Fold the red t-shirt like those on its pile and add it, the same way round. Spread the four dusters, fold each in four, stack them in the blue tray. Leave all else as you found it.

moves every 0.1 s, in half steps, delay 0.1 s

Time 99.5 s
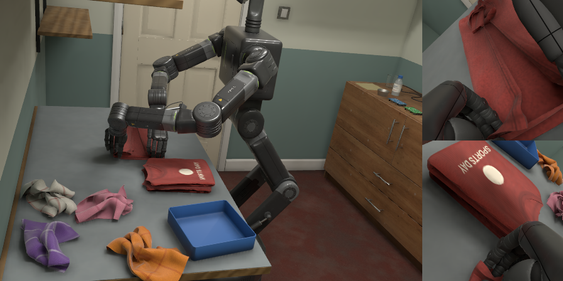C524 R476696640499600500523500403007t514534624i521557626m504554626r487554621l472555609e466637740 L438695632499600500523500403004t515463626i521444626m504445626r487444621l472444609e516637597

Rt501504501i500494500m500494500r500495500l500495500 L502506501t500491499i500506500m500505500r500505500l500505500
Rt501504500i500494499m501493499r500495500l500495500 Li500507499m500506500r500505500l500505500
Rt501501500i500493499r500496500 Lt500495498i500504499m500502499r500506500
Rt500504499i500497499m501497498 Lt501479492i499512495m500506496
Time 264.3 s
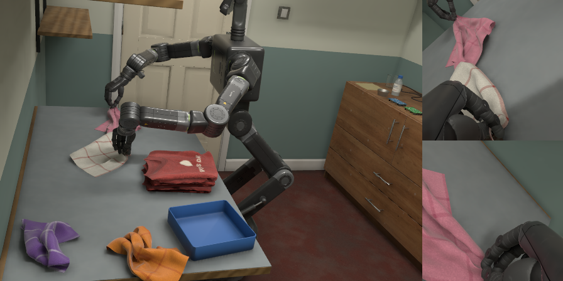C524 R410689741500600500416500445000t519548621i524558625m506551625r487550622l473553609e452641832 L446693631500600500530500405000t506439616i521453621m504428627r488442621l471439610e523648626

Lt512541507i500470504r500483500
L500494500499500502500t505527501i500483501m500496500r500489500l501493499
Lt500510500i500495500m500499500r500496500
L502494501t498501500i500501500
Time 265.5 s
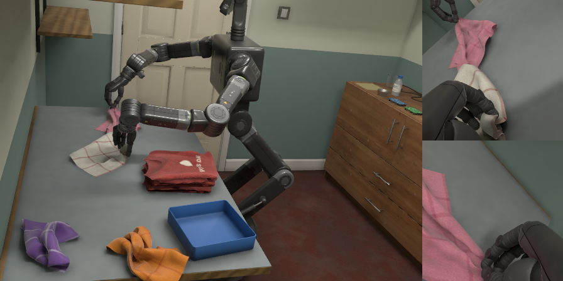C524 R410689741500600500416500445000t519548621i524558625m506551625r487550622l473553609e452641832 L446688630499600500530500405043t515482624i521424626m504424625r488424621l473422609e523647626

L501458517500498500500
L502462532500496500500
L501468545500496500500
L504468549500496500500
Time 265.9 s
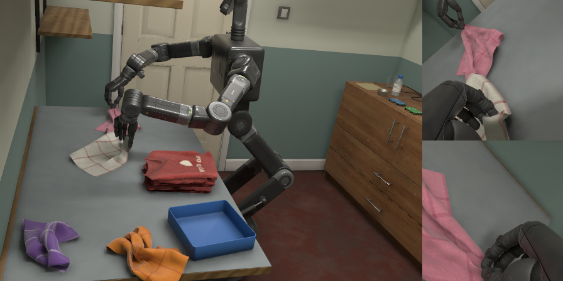C524 R410689741500600500416500445000t519548621i524558625m506551625r487550622l473553609e452640832 L446681636499600500532500405043t515482624i521424626m504424625r488424621l473422609e525645624

L503472539500496500500
L502484520
hold
L501498503
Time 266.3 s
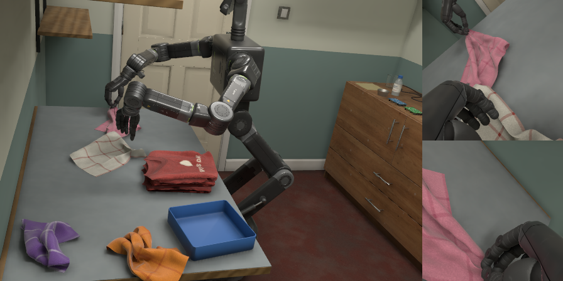C524 R410689741500600500416500445000t519548621i524558625m506551625r487550622l473553609e452640832 L446678640500600499534500406043t515482624i521424626m504424625r488424621l473422609e526645624

hold
hold
hold
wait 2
L499498525500504500500t500499500i500502500m500502500r500501500l500501500
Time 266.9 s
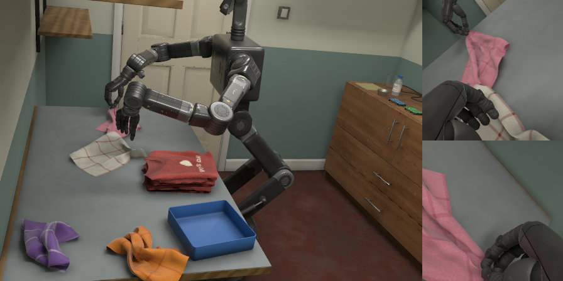C524 R410689741500600500417500445000t519548621i524558625m506551625r487550622l473553609e452640832 L446678640500600500533500406043t515482624i521424626m504424625r488424621l473422609e526645624

L497498549500508500500t500495500i500505500m500505500r500505500l500504500
L494498569500512500500i500505500m500505500
L493498575500514500500t500496500i500504500r500504500l500504500
L493498582500516500500t500494499i500504499m500502499
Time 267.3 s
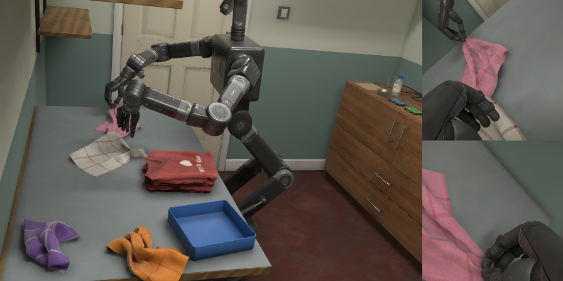C524 R410689741500600500416500445000t519548621i524558625m506551625r487550622l473553609e452640832 L445678650500600500528500404034t515478624i521429626m504429625r488428621l473426609e522647626

L493498586500518500500t500499500i500501500m500501500
L493498591501518498500t500496499i500503499m500502499
L492500593501518498500t500501500i500499500m500500501e460510525
L491502594500518500500
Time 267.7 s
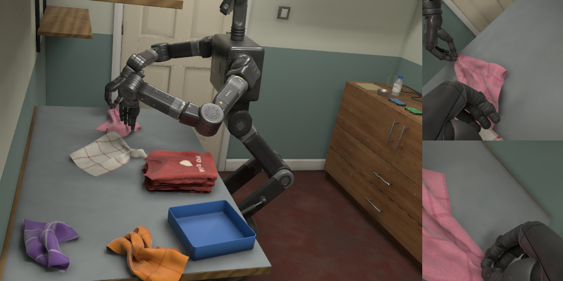C524 R410689741500600500416500445000t519548621i524558625m506551625r487550622l473553609e452640832 L444678668501600500516500401028t515474624i521432625m504431625r488429621l473427609e515650631

L490502592500518500500
L492508588500518500500t500501501
L492516584502516501500
L494526578502514501500
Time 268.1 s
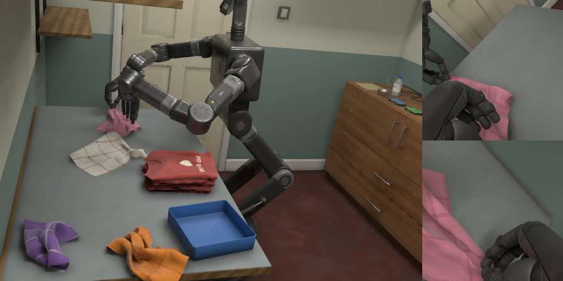C524 R410689742500600500416500445000t519548621i524558625m506551625r487550622l473553609e452640832 L442680686501600500503500400031t515476624i521431625m504430626r488429621l473427609e507653638

L496530570502514501500
L497530561500512500500
L497526552500510500500
L498516531
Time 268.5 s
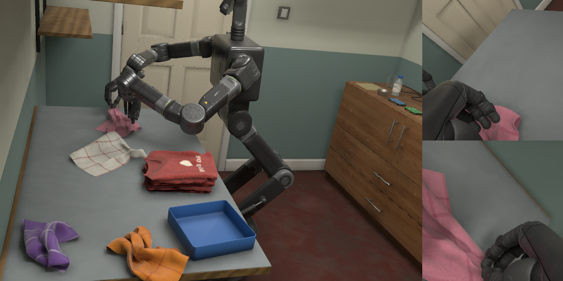C524 R410689742500600500416500445000t519548621i524558625m506551625r487550622l473553609e452640832 L441686698501600500495500400031t515476625i521431625m504430626r488429621l473427609e503656643

L500506512
hold
hold
hold
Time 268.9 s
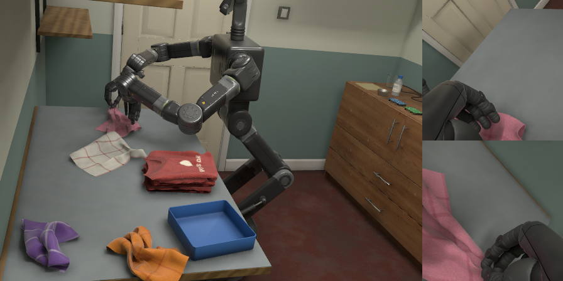C524 R410689742500600500416500445000t519548621i524558625m506551625r487550622l473553609e452640832 L440688702501600500492500400031t515476625i521431625m504430626r488429621l473427609e501657646

hold
L503498499
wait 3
R504498498 L502506501t500501500
R506498494 L501514503
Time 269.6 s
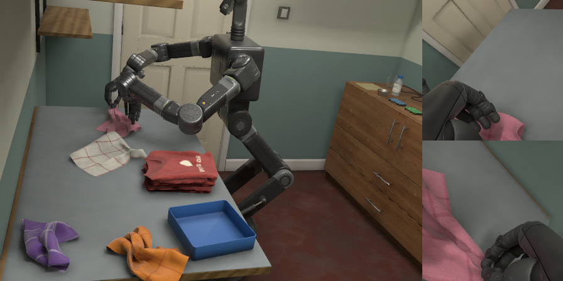C524 R410689742500600500416500445000t519548621i524558625m506551625r487550622l473553609e452640832 L440688702501600500492500400031t515476625i521431625m504430626r488429621l473427609e502657645

R508498491 L502520504501500503500
R508498491 L502522504
R508498491 L502522504
R509498493 L501518503
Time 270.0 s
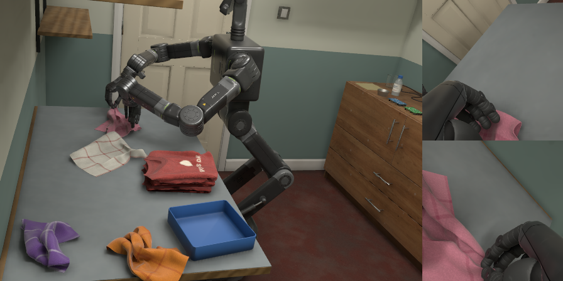C524 R411689740500600500416500445000t519548621i524558625m506551625r487550622l473553609e451641831 L440692702500600501492501400031t515477625i521431625m504430626r488429621l473427609e503659646

L502510501
hold
hold
hold
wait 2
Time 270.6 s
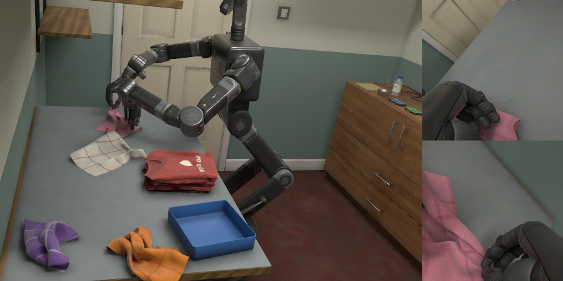C524 R412689739500600500416500445000t519548621i524558625m506551625r487550622l473553609e451641830 L440695703500600501492501400032t515477625i521431625m504430626r488429621l473427609e503660646

R501498498
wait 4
L502500501
L502504501
L502506501
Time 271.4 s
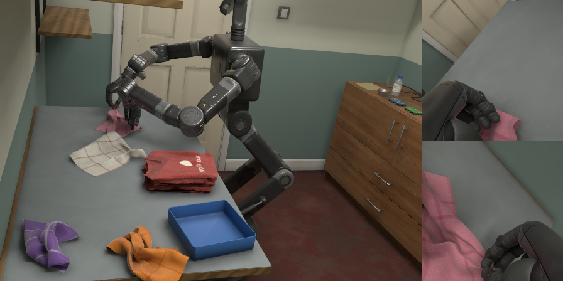C524 R412689739500600500416500445000t519548621i524558625m506551625r487550622l473553609e451641830 L440695703499600501492501400032t515477625i521431625m504430626r488429621l473427609e503660646

L502504501
L502504501i500499501
L503506499m500499500
hold
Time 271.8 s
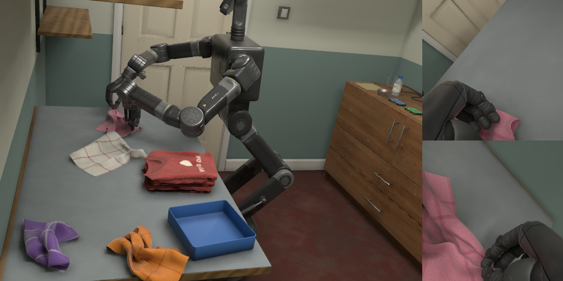C524 R412689739500600500416500445000t519548621i524558625m506551625r487550622l473553609e451641830 L440696703499600501492501400031t515477625i521431625m504431625r488429621l473427609e503660646

L501506498498500499500i500498500
Lm501499500
Li500498500
hold
Li500498501m500499500
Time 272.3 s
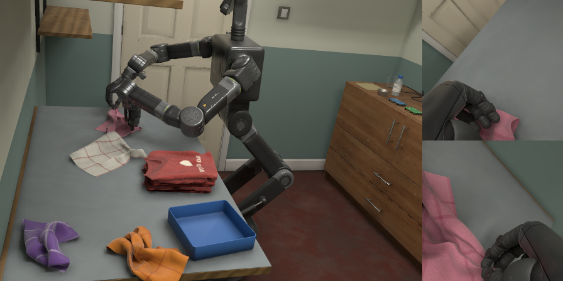C524 R412689739500600500416500445000t519548621i524558625m506551625r487550622l473553609e451641830 L440696703500600501492501400032t515477625i521430625m504430625r488429621l473427609e503660646

hold
L502504501t500496499i500501500m500502500r500502500l500502500
Lt500494500i500505500m500504500r500505500l500505500
hold
L503504502m500504500r500505500l500505500
Lt500495500i500506500m500504500r500505500l500505500
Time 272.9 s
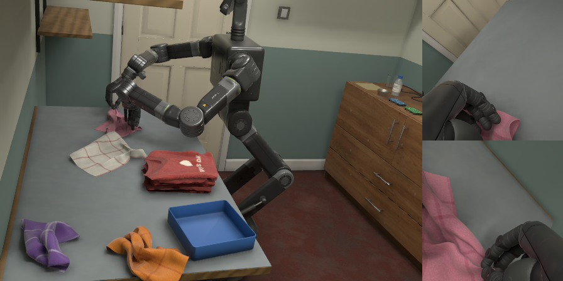C524 R412689739500600500416500445000t519548621i524558625m506551625r487550622l473553609e451641830 L440695703500600501492501400024t515472625i521433626m504433625r488434621l472432609e503660647

L502506501i500506500m500504500l500505500
L502506501t500495500i500506500m500505500r500505500l500505500
Lt500495499i500501499m500505500r500505500l500505500
L503506499t500495500m500505500r500505500l500505500
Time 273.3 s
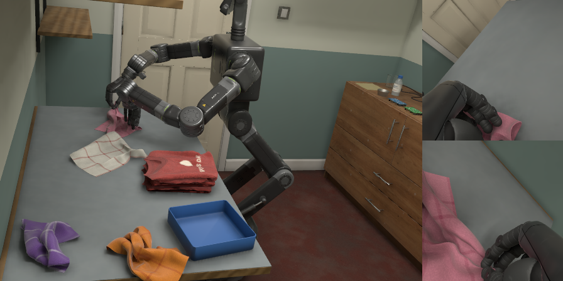C524 R412689739500600500416500445000t519548621i524558625m506551625r487550622l473553609e451641830 L440695704500600501492501400015t515467625i521436626m504438625r488440622l472439609e503660647

L503506499t500495500m500505500r500505500l500506500
L502504501t500495500m500506500r500505500l500506500
Lt499494499i500499500m500501499r500505500l500506500
Lt499493499r500505500l500506500
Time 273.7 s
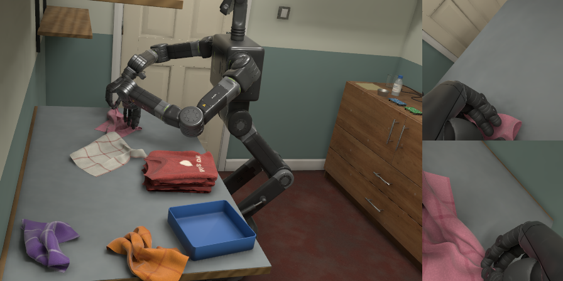C524 R412689739500600500417500445000t519548621i524558625m506551625r487550622l473553609e451641830 L440695704499600501492501400010t516464625i521436625m504442626r488447622l472446609e503660647

Lt499497499m500501500r500498500l500502500
L503504502t501483494i499507499m500506499l501495500
Lt504470485i499515495m500510496
Lt505463478i499520492m500512494
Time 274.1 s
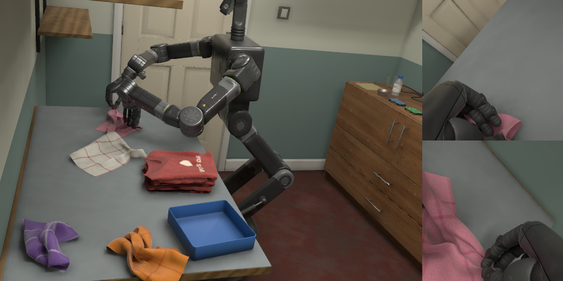C524 R412689739500600500417500445000t519548621i524558625m506551625r487550622l473553609e451641830 L440696704500600501492501400000t515455623i521438625m504445625r488445622l472446609e503660647

L503504499t504474484m500508496
Lt504478486
Lt504482488r500501500
Lt505482488i499516494m501505498l500501500
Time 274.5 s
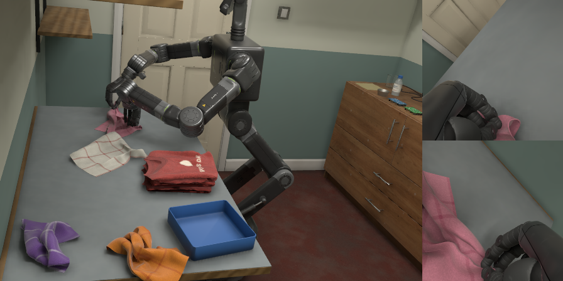C524 R412689739500600500416500445000t519548621i524558625m506551625r487550622l473553609e451641830 L440696704500600501492501400000t515443617i521441624m503450622r488445622l473443610e503660647

hold
L502498501500500500500t500512507i500500502m500500503r500505500l500506500
Lm500500503
Li500502501m500501502r500505500l500506500
Lt500505504i500505500m500503501r500504500
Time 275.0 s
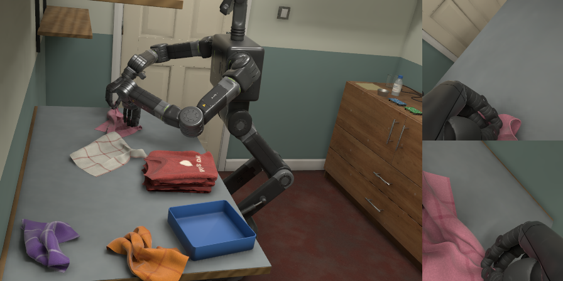C524 R412689739500600500416500445000t519548621i524558625m506551625r487550622l473553609e451641830 L440695704499600501492501400000t515447621i521440626m504451624r488449622l472447610e503660647

Li500506500
Li500507499
L504502500i499509499
R502494501500496500500 L504492500i499510498
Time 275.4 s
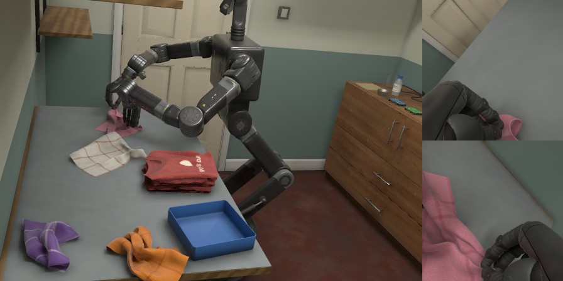C524 R412689739500600500416500445000t519548621i524558625m506551625r487550622l473553609e451641830 L440695704499600501492501400000t515450624i522442627m504453626r487453622l472451610e503660647

R503488499500492500500 L504482500i499510498
R503482499500488500500 L502470501t501489496i499513495m501503498
R501480498500488500500 L502462501500496500500t503474488i498520492m501507496
R498476496500486500500 L503460502500492500500t506461476i497527487m502510493
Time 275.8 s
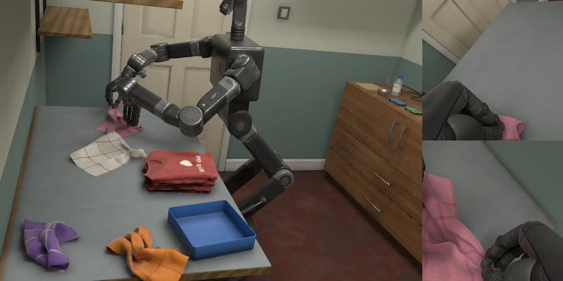C524 R412687739500600500420500440000t519548621i524558625m506551625r487550622l473553609e451640831 L440691704500600501493501400000t515451624i522445627m504454625r488453622l472451610e502659646

R494472490500486500500 L506460506500488500500t506462477
R491468483500486500500 L508460510498488499500i494520489
R491468481500486500500 L510462511498488499500t502514503i499499500m500491503r500496500l500497500
R489470479500488500500 L512468512500488500500
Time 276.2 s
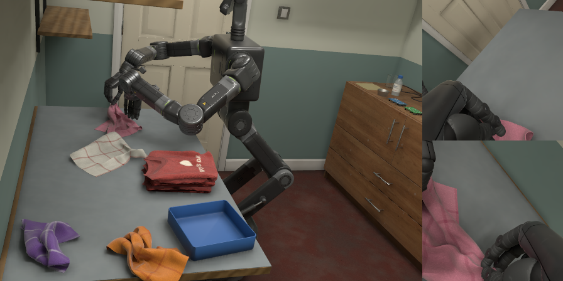C524 R410682736500600500426500433000t519548621i524558625m506551625r487550622l473553609e449636828 L441684705500600500500500400000t513443621i522451625m504460621r488453622l472451610e502657645

R491474481500492500500 L512474512500490500500r500497500
R495482485 L508484507t502499499i499507498m499494504
R499492495499498502500 L503492502t501499498i500506498
Lt500506501i501502500m498491506
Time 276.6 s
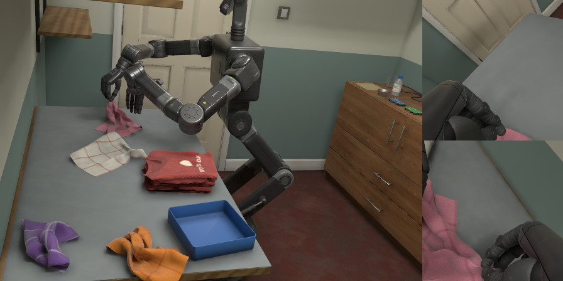C524 R409678733500600500430500429000t519548621i524558625m506551625r487550622l473553609e448635826 L443680707500600500506500400000t514445620i522450626m505460620r488449622l472448610e502656644

Lt499511502i501499500m498490506
Lt498510502
L502498501t498508501
Lt497507501m497489506
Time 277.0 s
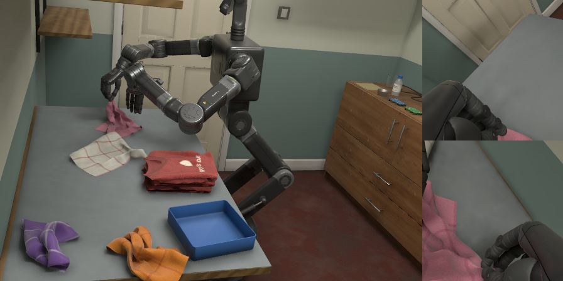C524 R408678733500600500430500429000t519548621i524558625m506551625r487550622l473553609e448635826 L443679707500600500506500400000t514447619i524451625m505461619r488449622l472448610e502656644

L502498501500496500500t497509502i502496502m497488507r500498500l500498500
L501498503500490500500t496518503i503489503m496482508r500491500l499492500
L498500503500486500500t496528503i502478504m495475508r500484500l499483500
L498500503500482500500t495532503i503476504m495470509r500481500l499483500
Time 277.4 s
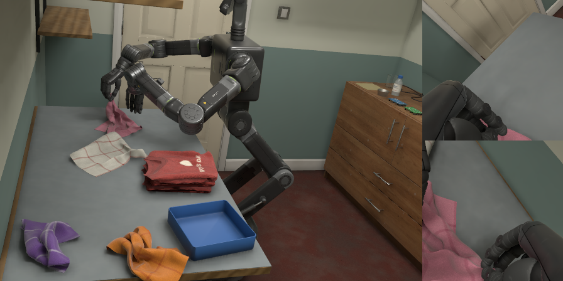C524 R409678733500600500430500429000t519548621i524558625m506551625r487550622l473553609e448635826 L443679707500600500510500401000t515449617i525448626m505461619r487444622l472443610e503656644

L500502504500480500500i500484502m497476506r500487500l501487500
L500504504500478500500t499510500i499491500m500490501l501493499
L498506503502476501500t502503501m500493500
L498508503499474502500t502500502i498498499
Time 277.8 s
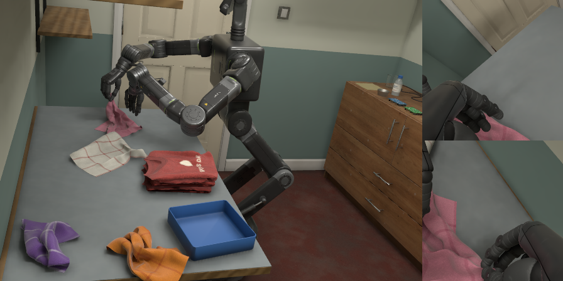C524 R409678733500600500430500429000t519548621i524558625m506551625r487550622l473553609e448635826 L442680708501600500524500403035t510479621i526426629m501432627r487428622l472427609e504657643

L500512504499474502500t502499502i498499499m499498500
L500514504500474500500t502499502i498501499
L501514503500474500500i498503498
L501516503500474500500
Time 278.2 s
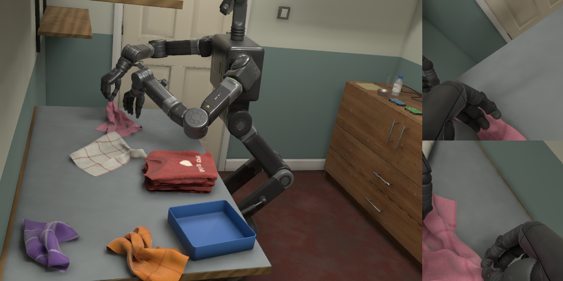C524 R409678733500600500430500429000t519548621i524558625m506551625r487550622l473553609e448635826 L441684709500600500544500410036t513479623i523426628m500429627r487428622l472426609e508660642

L501520503502474501500t501499500i499502498
L501520503502476501500t501499500
L501520503499478502500
L501520503499480502500t501500501
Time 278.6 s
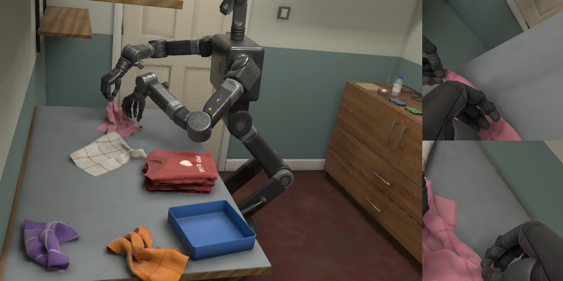C524 R409678733500600500430500429000t519548621i524558625m506551625r487550622l473553609e448635826 L441688709500600500559500419034t514478623i522428626m500429627r487428622l472426609e511663642

L501526503500486500500
L501532503i499500500
L502530501
Lm501500499
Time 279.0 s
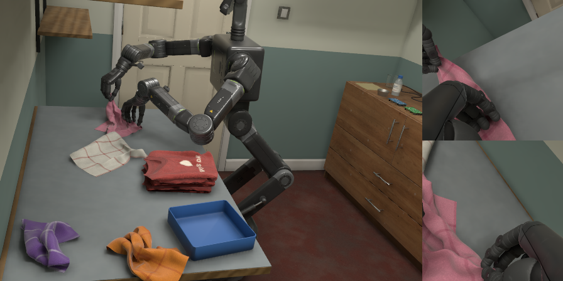C524 R409678733500600500430500429000t519548621i524558625m506551625r487550622l473553609e448635826 L441693709500600501564500423035t514478624i521429626m500429627r487428622l472426609e513665643

hold
L502498501
Lm501499500
Lm501499500
L502500501
L502502501m501500499
